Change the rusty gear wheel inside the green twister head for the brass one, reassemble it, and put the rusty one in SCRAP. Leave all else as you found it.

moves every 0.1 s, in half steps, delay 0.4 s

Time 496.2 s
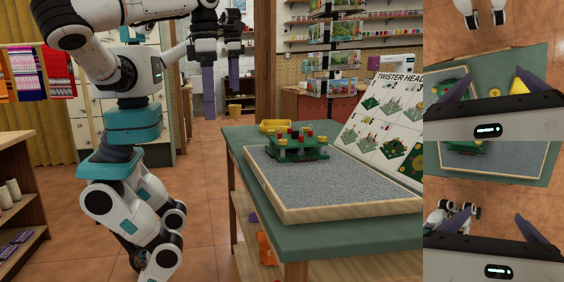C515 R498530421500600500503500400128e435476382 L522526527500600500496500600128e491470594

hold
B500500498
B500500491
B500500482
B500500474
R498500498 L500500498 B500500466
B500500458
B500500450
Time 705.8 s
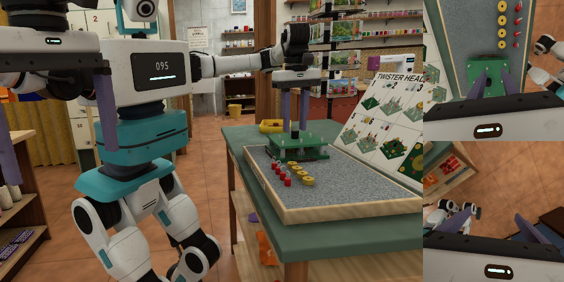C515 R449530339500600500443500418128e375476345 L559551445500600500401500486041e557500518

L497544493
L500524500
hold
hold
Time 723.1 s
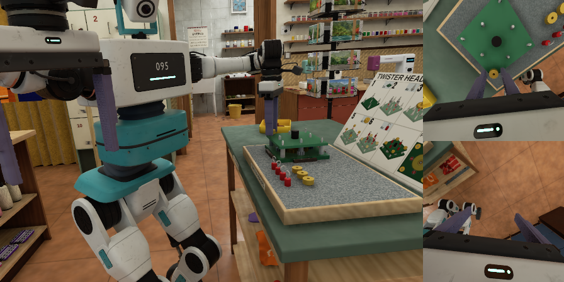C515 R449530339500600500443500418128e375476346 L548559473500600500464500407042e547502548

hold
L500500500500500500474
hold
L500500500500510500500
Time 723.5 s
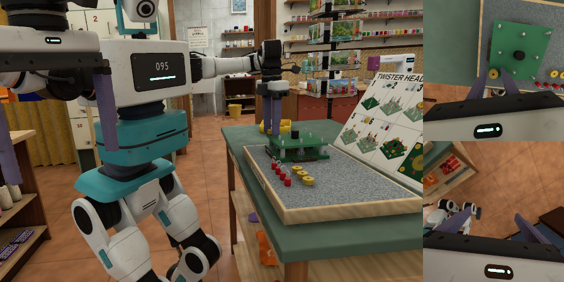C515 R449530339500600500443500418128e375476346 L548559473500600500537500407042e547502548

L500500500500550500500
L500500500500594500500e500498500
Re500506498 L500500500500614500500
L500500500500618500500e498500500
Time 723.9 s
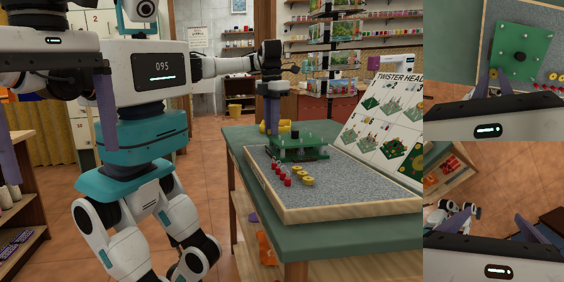C515 R449530339500600500443500418128e375476346 L548559473500600500539500408025e547502548

L500500500500620500500
L500500500500620500500
L500500500500618500500
L500500500500618500500e502498500
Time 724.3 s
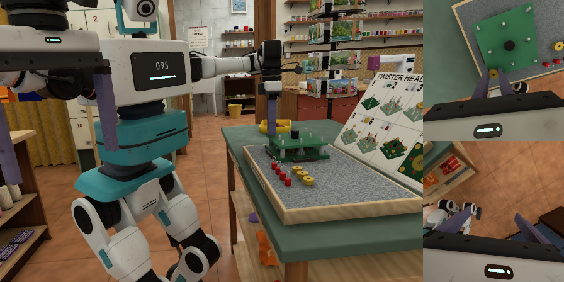C515 R449530339500600500443500418128e375476345 L548559473500600500481500402025e547502548

L500500500500620500500
L500500500500620500500
L500500500500618500500
L500500500500618500500e502498500
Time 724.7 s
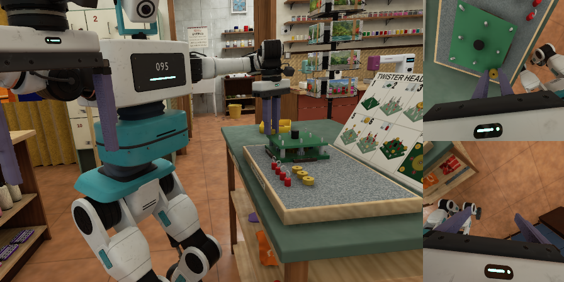C515 R449530339500600500443500418128e375476345 L548559473500600500411500454025e547503548

L500500500500618500500
L500500500500618500500
L500500500500620500500
L500500500500620500500
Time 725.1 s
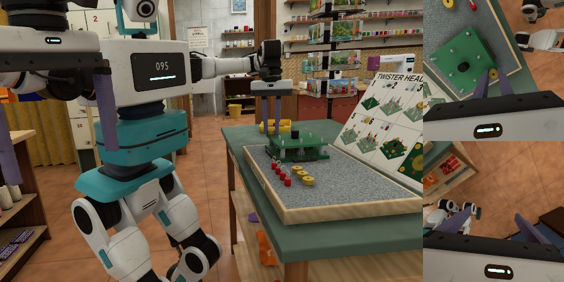C515 R449530339500600500443500418128e375476345 L548559473500600500405500531025e547503548

L500500500500618500500e502494498
L500500500500618500500
L500500500500620500500
L500500500500620500500
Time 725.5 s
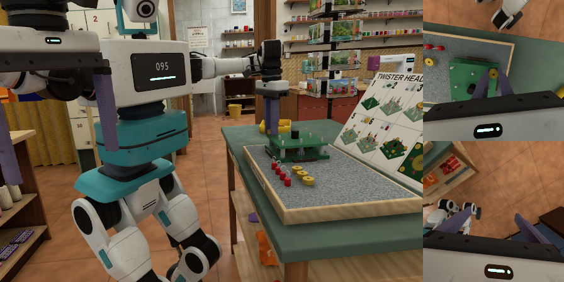C515 R449530339500600500443500418128e375476345 L548559473500600500475500597025e547504548

L500500500500618500500
L500500500500610500500
L500500500500570500500
hold
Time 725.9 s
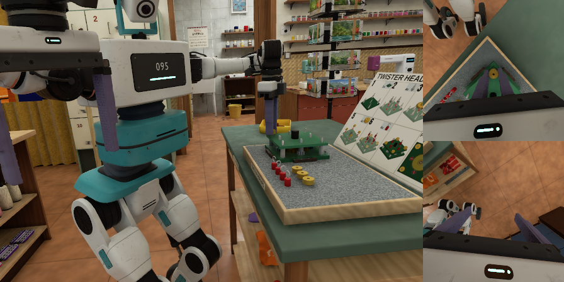C515 R449530339500600500443500418128e375476345 L548559473500600500561500579025e547503548

L500500500500504500500
hold
hold
L500500500500500500516
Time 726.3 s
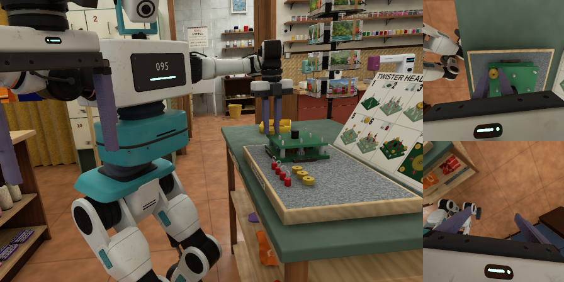C515 R449530339500600500443500418128e375476345 L548559473500600500598500520025e547504547

hold
hold
hold
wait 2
L500500500500492500500
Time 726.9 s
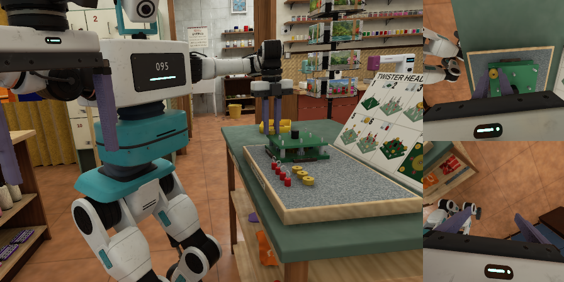C515 R449530339500600500443500418128e375476345 L548559473500600500599500516027e547504547

L500500500500450500500e500494500
L500500500500404500500
L500500500500384500500
L500500500500382500500
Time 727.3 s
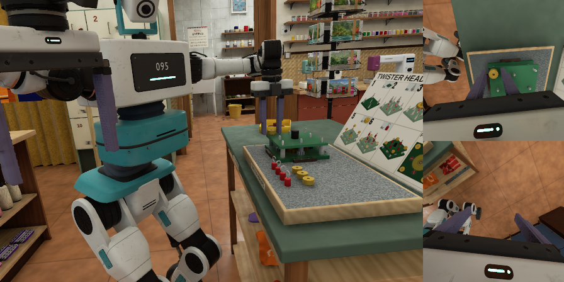C515 R449530339500600500443500418128e375476345 L548559473500600500599500516041e547504547

L500500500500382500500e502494500
L500502500500382500500
L500500500500382500500
L500500500500380500500
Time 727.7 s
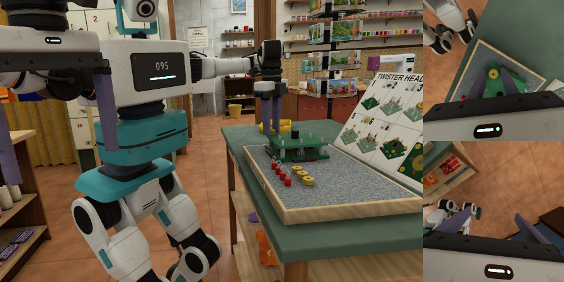C515 R449530339500600500443500418128e375476345 L548559473500600500565500576041e547504548

L500500500500380500500
L500500500500382500500e502494502
L500500500500382500500
L500500500500382500500
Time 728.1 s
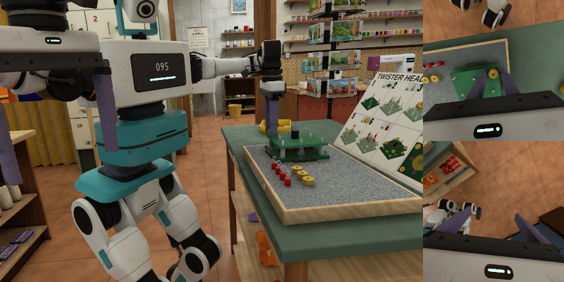C515 R449530339500600500443500418128e375476345 L548560473500600500481500598041e547503548

L500500500500382500500
L500500498500382500500
L500500498500380500500
Re500500500 L500500500500380498500e497492504
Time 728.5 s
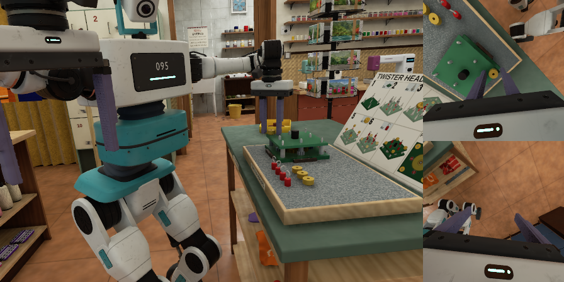C515 R449530339500600500443500418128e375476345 L548560473500600500411500546041e547503547

L500500502500382498500
L500498500500382500500
L500500500500382500500
L500500500500382500500
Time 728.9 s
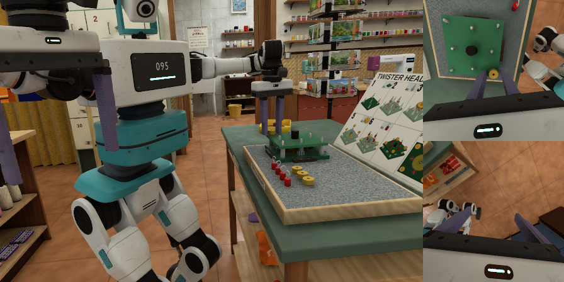C515 R449530339500600500443500418128e375476345 L548560473500600500409500459041e547503547

L498500500500382500500
L500500500500390500460e500494500
L500500500500430500500
hold
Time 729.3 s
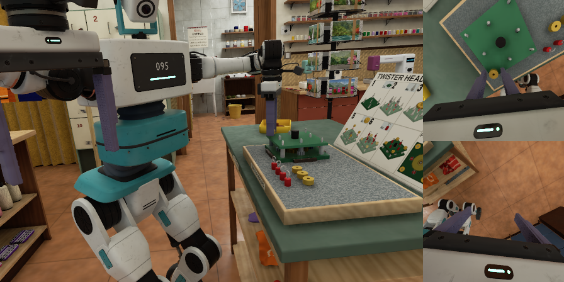C515 R449530339500600500443500418128e375476345 L548560473500600500475500403041e547502547

hold
hold
hold
L500500500500508500500
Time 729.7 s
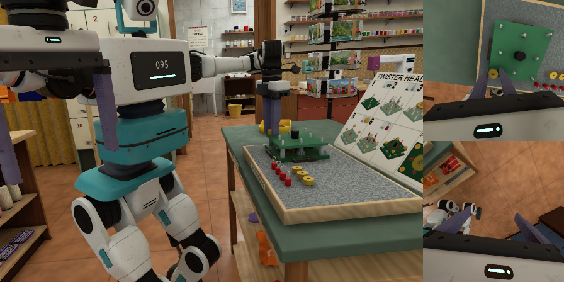C515 R449530339500600500443500418128e375476345 L548559473500600500539500408026e547502548

L500502500500550500500
L500502500500594500500
L500502500500614500500
L500502500500618500500
Re500500502 L500502500500620500500e500498500
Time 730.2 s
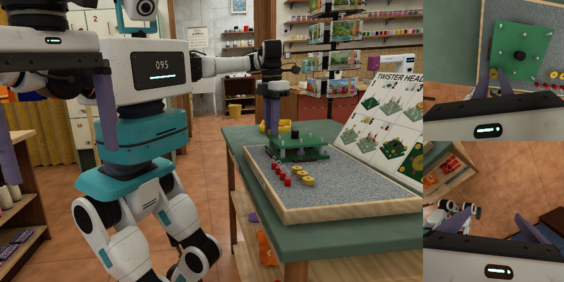C515 R449530339500600500443500418128e375476345 L548559473500600500532500405025e547502548

L500502500500620500500
L500502500500618500500
L500502500500618500500
L500502500500620500500
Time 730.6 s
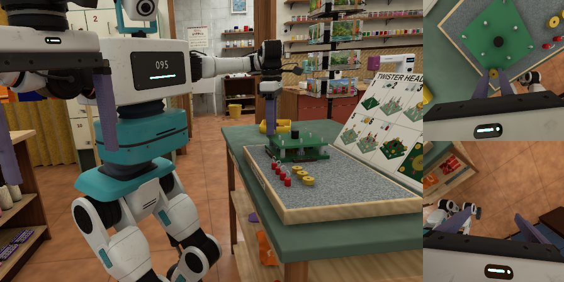C515 R449530339500600500443500418128e375476345 L548559473500600500449500414025e547503547

L500502500500620500500e500498502
L500502500500618500500
L500502500500618502500
L500502500500618502500
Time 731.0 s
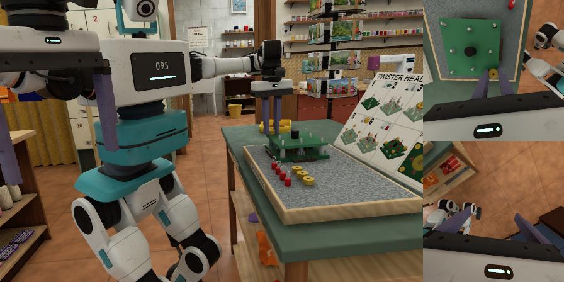C515 R449530339500600500443500418128e375476345 L548559473500600500401500486025e547503547

L500502500500618502500
L500502500500620500500
L500502500500620500500e502496500
L500502500500618500500
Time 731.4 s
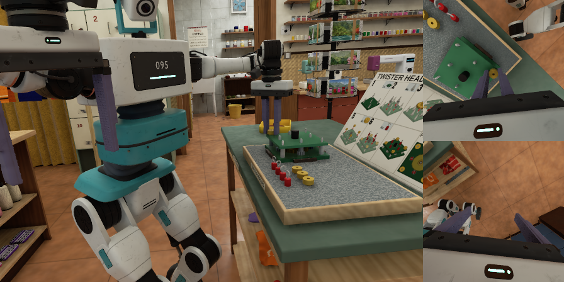C515 R449530339500600500443500418128e375476345 L548560473500600500428500569025e547503547

L500500500500618500500
L500502500500620500500
L500502500500620500500
L500502500500618500500e500498500
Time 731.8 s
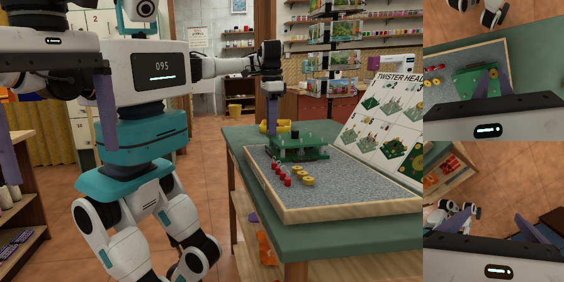C515 R449530339500600500443500418128e375476345 L548560473500600500509500600025e547503548

L500502500500610500500
L500502500500570500500
hold
hold
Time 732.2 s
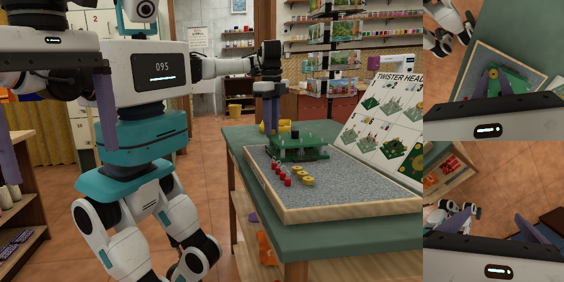C515 R449530339500600500443500418128e375476346 L548560473500600500584500555025e547504548

hold
L500500500500500500516
hold
hold
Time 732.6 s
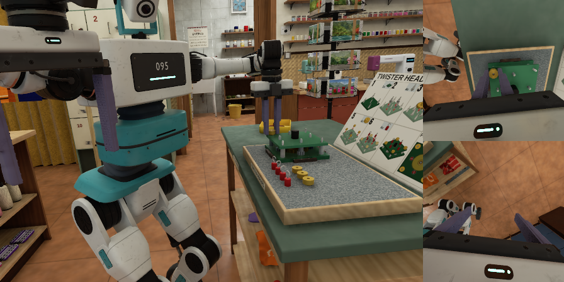C515 R449530339500600500443500418128e375476345 L548560473500600500599500516025e547504548

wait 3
L500500500500474500500
L500500500500428500500
L500500500500398500500
L500500500500388500500
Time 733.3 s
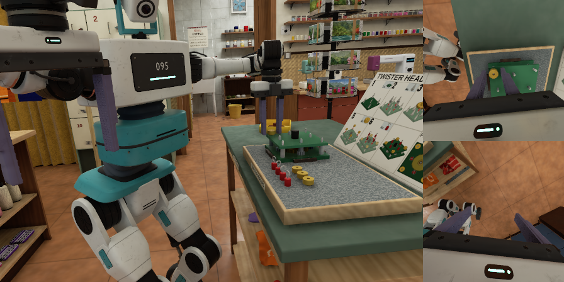C515 R449530339500600500443500418128e375476345 L548560473500600500599500516041e547504548

L500502500500386500500e502492500
L500502500500388500500
L500498500500388500500
L500498500500386500500
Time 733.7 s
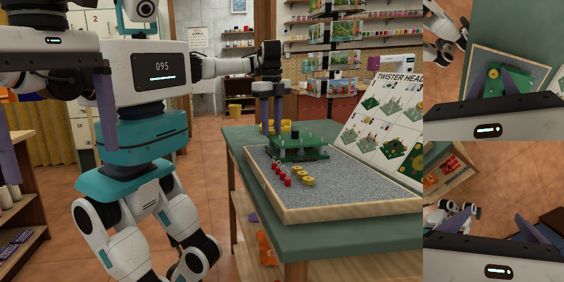C515 R449530339500600500443500418128e375476345 L548560473500600500582500558041e547504548

L500500500500386500500
L500500500500388500500
L500500500500388500500e502494502
L500502500500388500500
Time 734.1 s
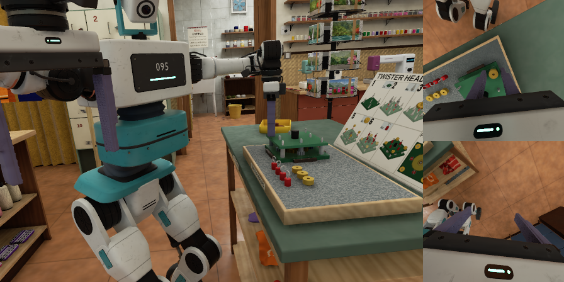C515 R449530339500600500443500418128e375476346 L548560473500600500510500599041e547503547

L500500500498388500500
L500500500498386500500
L500500500500386500500
L500500500500388500500
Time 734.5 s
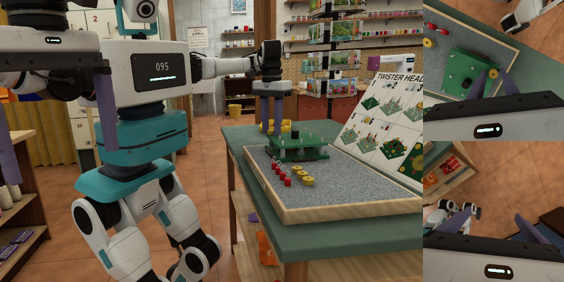C515 R449530339500600500443500418128e375476345 L548560473500600501440500580041e547503547

Re500500500 L500500498500388500500e500494500
L500500500500388500500
L500500500500386500500
L500500500500386500500
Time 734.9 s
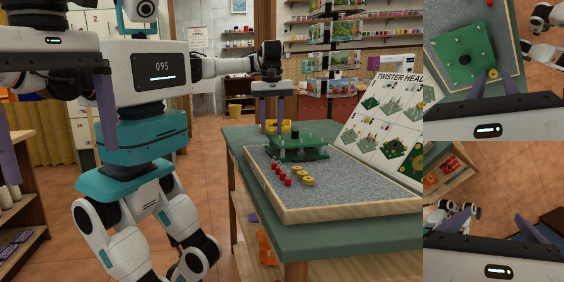C515 R449530339500600500443500418128e375476345 L548560473500600500400500495041e547503548

L500500500500388500500
L500500500500388500500e502494498
L500500500502388500500
L500500500500388500500
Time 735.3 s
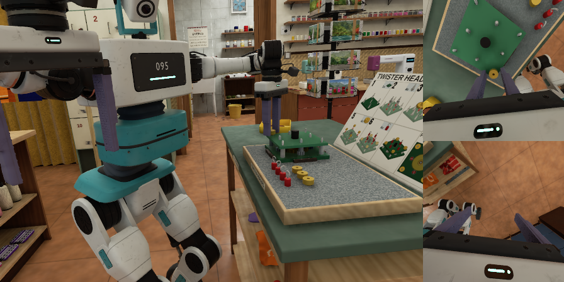C515 R449530339500600500443500418128e375476345 L548560473500600500438500422041e547503548

L500500500500386500500
L500500500500386500500
L500500500502412500460
L500500500502458500460
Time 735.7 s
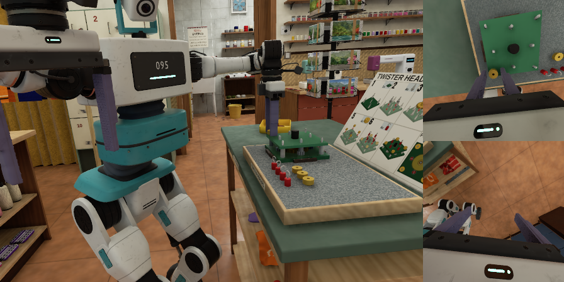C515 R449530339500600500443500418128e375476345 L548560473500600500518500402041e547502548

Re500500502 L500500500500490500460e500492500
L500500500500500500460
hold
hold
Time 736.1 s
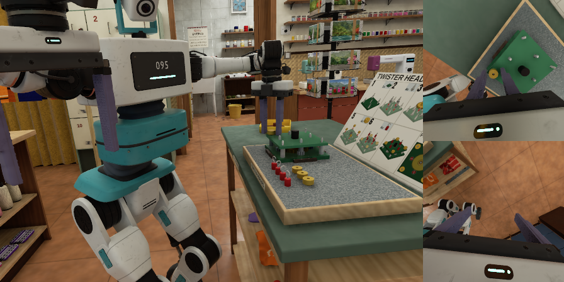C515 R449530339500600500443500418128e375476345 L548560473500600500582500443041e547503548

hold
hold
L500500500500550500500
L500500500500598500500
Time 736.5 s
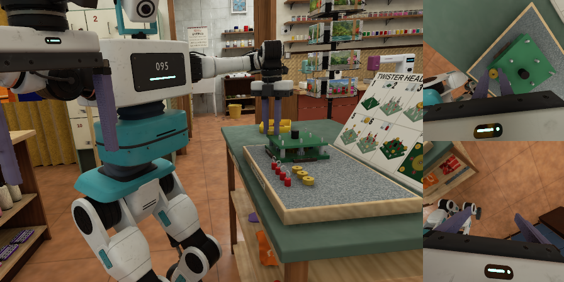C515 R449530339500600500443500418128e375476346 L548560473500600500585500447025e547502548

L500500500500616500500
L500500500500616500500
L500500500500616500500
L500500500500616500500e500498502
L500500500500618500500
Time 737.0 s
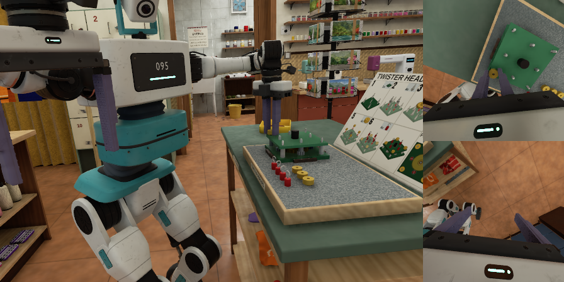C515 R449530339500600500443500418128e375476346 L548560473500600500552500414025e547502547

L500500500500618502500
L500500500500616502500
L500500500500616500500
Re500500502 L500500500500616500500e500496502
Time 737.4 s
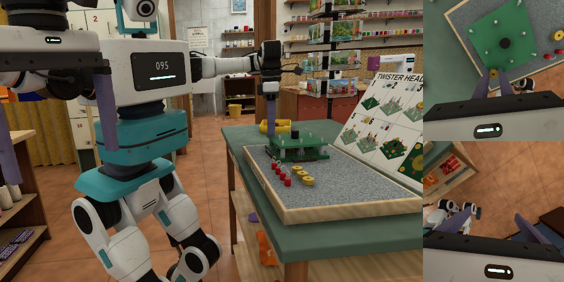C515 R449530339500600500443500418128e375475346 L548560473500600500467500406025e547503547

Re500508498 L500500500500616502500
L500500500500618502500
L500500500500618502500
L500500500500616502500
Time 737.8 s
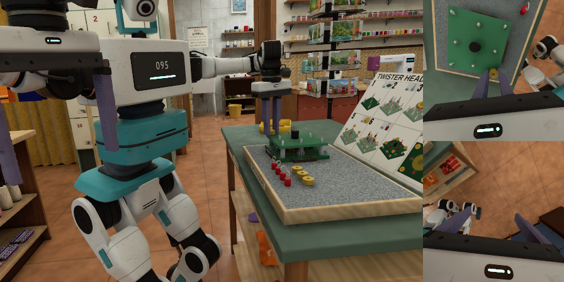C515 R449530339500600500443500418128e375475345 L548560473500600500410500456025e547503547

L500500500500616500500
L500500500500616500500
L500500500500616500500e502494500
L500500500500618500500
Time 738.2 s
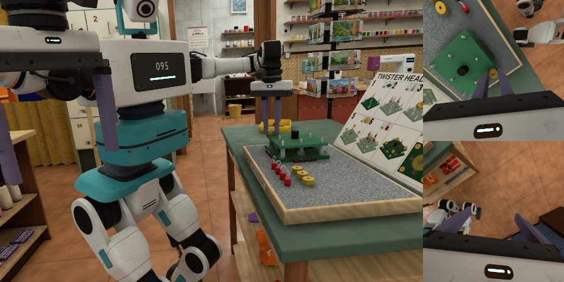C515 R449530339500600500443500418128e375476345 L548560473500600500414500552025e547503548

L500500500500618500500
L500500500500616500500
L500500500500616500500
L500500500500618500500
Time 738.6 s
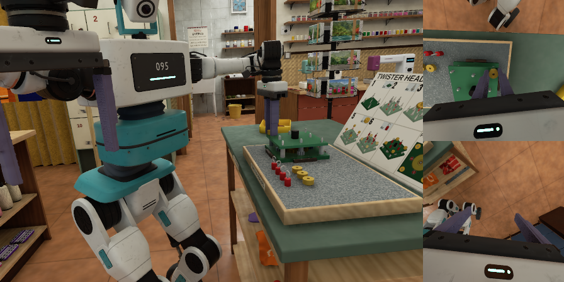C515 R449530339500600500443500418128e375476345 L548560473500600500485500599025e547503548

L500500500500610500500
L500500500502570500500e502496498
L500500500502528500500
L500500500
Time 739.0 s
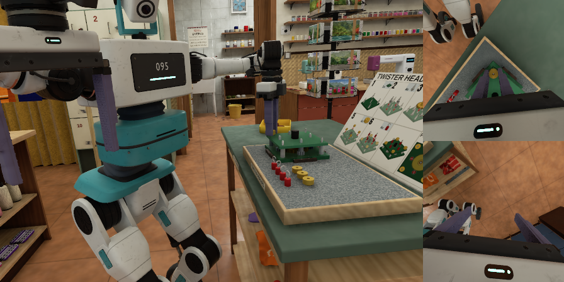C515 R449530339500600500443500418128e375476345 L548560473500600500558500581025e547504548

hold
L500500500500502500516
hold
hold
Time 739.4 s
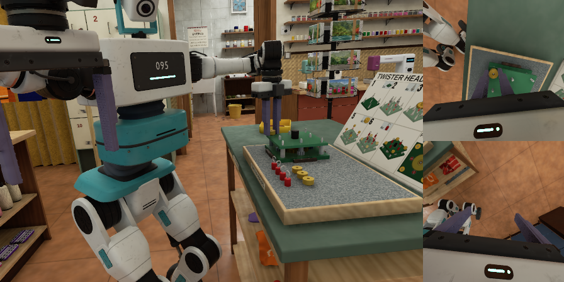C515 R449530339500600500443500418128e375476345 L548560473500600500591500542026e547504547

hold
hold
hold
L500482500
L500462498500496500500
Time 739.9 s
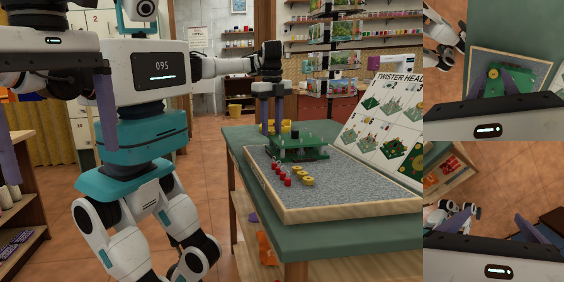C515 R449530339500600500443500418128e375476345 L548560473500600500591500541042e547504547

L502454484500478500500
L503458468500456500500
L506474448500426500500
L508494434500400500500e527490437
L509502426500388500500e526490431
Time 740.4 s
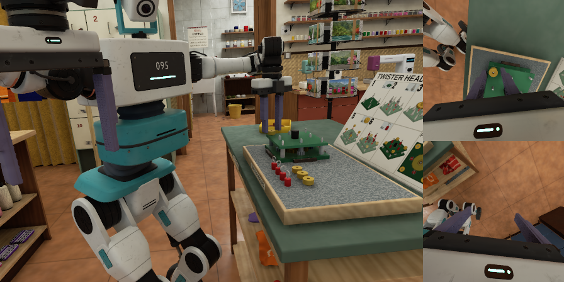C515 R449530339500600500443500418128e375476345 L548556473500600500591500542042e547503547

L509502423500386498500e523490427
L509502423500386498500e518490430
L509502425498384500500e513492427
L509502425498384500500e510494433
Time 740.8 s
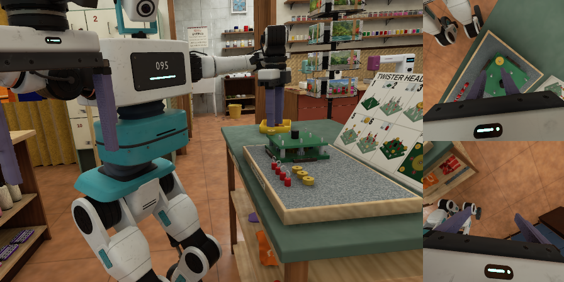C515 R449530339500600500443500418128e375476345 L549550463500600500557500582042e553500535

L507504422498386500500e506494432
L507504424498386498500e502490434
L508504430500386498500
L507504440498386498500
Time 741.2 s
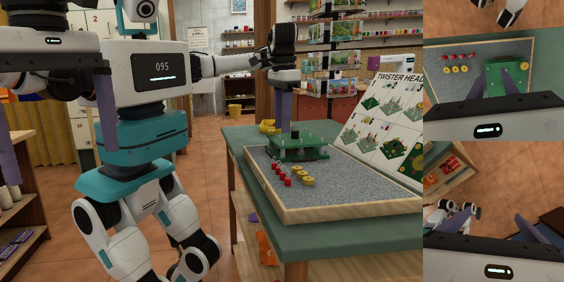C515 R449530339500600500443500418128e375476345 L551551446500600501474499597042e557498519

L505514454498392498500
L506540458498432498500
L506566460498474500500
L503566476
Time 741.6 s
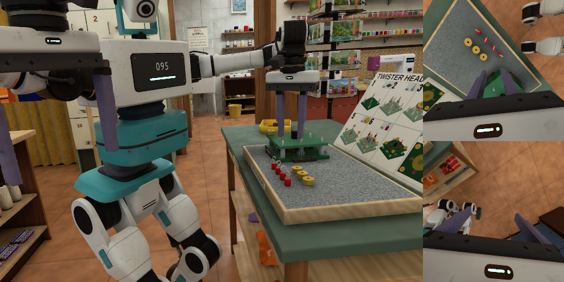C515 R449530339500600500443500418128e375476345 L553551429500600501410499543042e557496503

L501548492
L500524500
hold
hold
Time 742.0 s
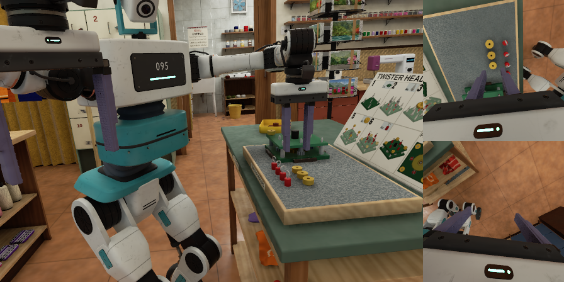C515 R449530339500600500443500418128e375476345 L554560420500600501400500491042e556500494

hold
L500512500
L500526500
L500530500
